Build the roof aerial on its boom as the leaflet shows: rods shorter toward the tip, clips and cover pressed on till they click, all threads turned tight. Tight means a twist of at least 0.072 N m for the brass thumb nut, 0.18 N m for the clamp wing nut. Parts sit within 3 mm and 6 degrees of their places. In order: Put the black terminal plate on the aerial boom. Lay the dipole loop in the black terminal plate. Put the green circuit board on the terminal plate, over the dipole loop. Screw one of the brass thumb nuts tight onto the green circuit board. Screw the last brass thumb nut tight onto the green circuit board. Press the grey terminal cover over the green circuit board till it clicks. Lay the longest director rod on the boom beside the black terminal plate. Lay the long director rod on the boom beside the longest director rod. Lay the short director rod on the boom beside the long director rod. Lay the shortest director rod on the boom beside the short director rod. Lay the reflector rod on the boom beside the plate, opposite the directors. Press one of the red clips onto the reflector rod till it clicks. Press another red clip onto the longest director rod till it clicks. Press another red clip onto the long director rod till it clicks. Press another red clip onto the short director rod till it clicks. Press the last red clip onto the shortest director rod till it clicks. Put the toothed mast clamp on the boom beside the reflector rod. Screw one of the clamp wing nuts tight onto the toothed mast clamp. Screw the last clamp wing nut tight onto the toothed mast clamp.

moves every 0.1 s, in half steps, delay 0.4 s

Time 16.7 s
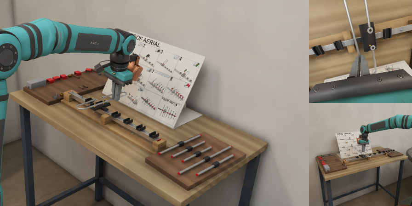C525 R471656601494600507426492567005

R499500499500502500500
R499502499
R499506499
R497508497
R497510497
R497510497
R499510499
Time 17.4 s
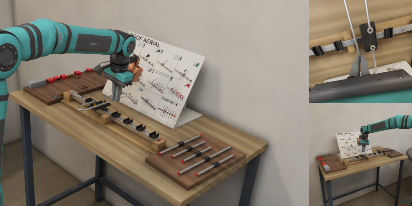C525 R472657601495600507427492568005

R499510499
R499510499
R499510499
hold
hold
